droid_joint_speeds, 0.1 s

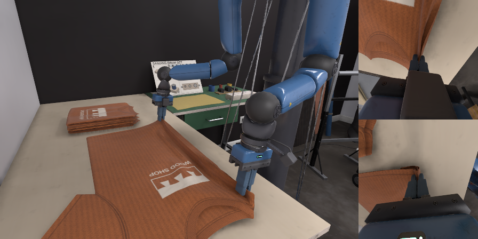R joints 27 -15 100 3 -79 -118, 331 -331 849, 12 0 -99, -99 0 -12, 6. L joints 14 -19 103 2 -78 -104, 330 271 849, 12 0 -99, -99 0 -12, 6. Torso joints 830. Base. Camera 681 602 1214, -41 -84 -35, -90 44 0

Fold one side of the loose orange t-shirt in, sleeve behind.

[-0.04, 0.01, -0.10, -0.13, -0.09, 0.05, 0.93, 0.03, 0.02, -0.11, -0.02, -0.13, -0.03, 0.93, 0.000, 0.000, 0.000, 0.00]
